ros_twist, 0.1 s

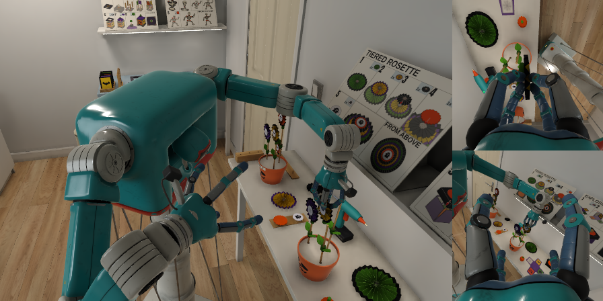R 351 -295 576, 25 96 -7, 89 -26 -37, 126, tips 0 -73 123, 72 0 123, 0 72 123, -72 0 123. L 525 26 353, -1 -2 -100, -17 -99 2, 11, tips 0 12 123, 13 0 122, 0 -13 123, -13 0 122. Base. Camera 518 -724 953, -32 79 -52, 93 38 1

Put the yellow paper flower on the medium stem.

right_twist: {linear: {x: 0.000, y: 0.000, z: 0.000}, angular: {x: 0.00, y: 0.00, z: 0.00}}
right_gripper: {position: 0.126}
right_thumb: {thumb_x: 0.000, thumb_y: 0.000, thumb_z: 0.000}
right_index: {index_x: 0.000, index_y: 0.000, index_z: 0.000}
right_middle: {middle_x: 0.000, middle_y: 0.000, middle_z: 0.000}
right_ring: {ring_x: 0.000, ring_y: 0.000, ring_z: 0.000}
left_twist: {linear: {x: 0.016, y: 0.009, z: -0.015}, angular: {x: 0.00, y: 0.00, z: 0.00}}
left_gripper: {position: 0.000}
left_thumb: {thumb_x: 0.000, thumb_y: 0.000, thumb_z: 0.000}
left_index: {index_x: 0.000, index_y: 0.000, index_z: 0.000}
left_middle: {middle_x: 0.000, middle_y: 0.000, middle_z: 0.000}
left_ring: {ring_x: 0.000, ring_y: 0.000, ring_z: 0.009}
cmd_vel: {linear: {x: 0.000, y: 0.000}, angular: {z: 0.00}}
